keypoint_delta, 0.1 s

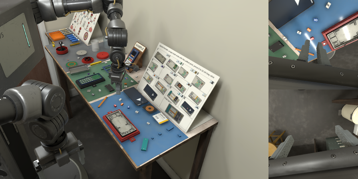R -217 618 414, 0 100 0, 81 0 59, 110. L -75 687 917, 0 100 0, -20 0 -98, 20. Base. Camera 797, 0 60 80, 100 0 0

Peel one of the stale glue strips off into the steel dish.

R500501500 L523517443489499504511499496 B500500500
